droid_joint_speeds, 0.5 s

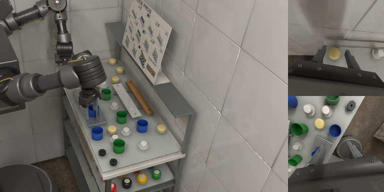R joints 126 39 -123 136 -69 10 55, 407 -288 151, 5 -7 -100, -81 -59 0, 67. L joints 114 -1 -144 120 -75 1 93, 465 298 75, 17 66 -73, 97 -25 0, 60. Torso joints 719. Base. Camera -50 -1458 1219, 43 67 -60, 88 -47 9

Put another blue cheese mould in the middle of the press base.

[-0.29, 0.19, -0.12, -0.25, 0.11, -0.19, -0.42, 0.39, 0.00, 0.00, 0.00, 0.00, 0.00, 0.00, 0.01, 0.46, 0.001, 0.000, 0.000, 0.000]
